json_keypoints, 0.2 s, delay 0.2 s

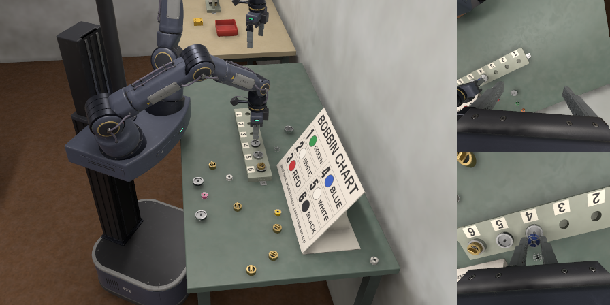R 426 214 82, 1 0 -100, -35 94 0, 24. L 310 479 344, 0 0 -100, 0 100 0, 110. Base. Camera 889 -1094 1155, -31 70 -65, 91 41 0
{"right": {"points": [425.8, 213.7, 202.0, 434.0, 193.3, 82.0, 418.9, 234.4, 82.0]}, "left": {"points": [309.8, 479.4, 463.6, 309.5, 544.3, 343.5, 309.6, 414.3, 343.6]}, "base": [0.0, 0.0, 0.000]}

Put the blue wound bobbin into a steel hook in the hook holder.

{"right": {"points": [425.8, 215.0, 181.5, 430.2, 205.1, 61.5, 422.8, 225.1, 61.5]}, "left": {"points": [309.6, 479.4, 463.6, 309.5, 544.4, 343.6, 309.5, 414.4, 343.5]}}
